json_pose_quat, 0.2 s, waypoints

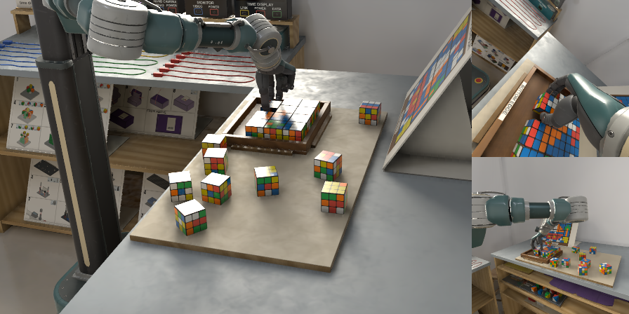R 471 -24 61, 0 0 -100, -2 100 0, 44, tips 15 17 125, 24 75 126, 6 76 126, -10 41 56, -22 42 51. Base. Camera 942 -1360 657, -35 82 -46, 93 36 -6
{"arm": {"position": [0.471, -0.024, 0.061], "rotation": [0.002, 0.011, -1.000, -0.001], "gripper": 0.044, "thumb": [0.015, 0.017, 0.125], "index": [0.024, 0.075, 0.126], "middle": [0.006, 0.076, 0.126], "ring": [-0.010, 0.041, 0.056], "little": [-0.022, 0.042, 0.051]}, "base": [0.000, 0.000, 0.000]}

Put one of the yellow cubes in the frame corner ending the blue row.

{"arm": {"gripper": 0.049, "thumb": [0.015, 0.015, 0.125], "index": [0.024, 0.079, 0.126], "middle": [0.006, 0.078, 0.126], "ring": [-0.010, 0.040, 0.060], "little": [-0.021, 0.040, 0.054]}}
